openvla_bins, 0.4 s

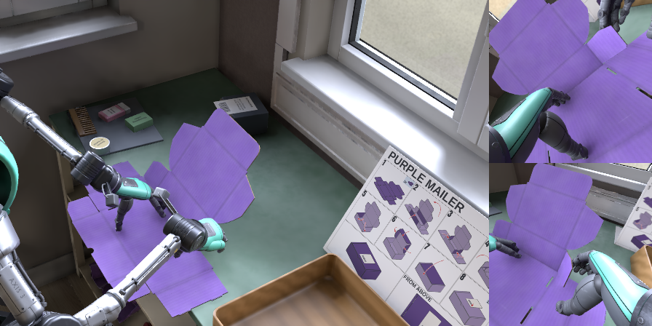R -118 189 1476, -35 52 78, 75 -34 57, 70, tips 15 4 125, 21 90 125, 4 89 125, -12 90 122, -27 91 108. L -261 142 1611, -2 78 63, -88 29 -39, 96, tips 15 9 123, 21 -106 124, 4 -106 125, -13 -107 122, -28 -104 102. Base. Camera 1141, 5 -78 -62

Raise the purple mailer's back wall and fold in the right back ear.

114 113 161 117 155 101 185 128 128 128 128 127 128 128 128 128 128 128 128 128 128 128 128 128 128 128 128 128 227 128 128 128 128 128 128 128 128 128 128 128 128 128 128 128 128 128 128
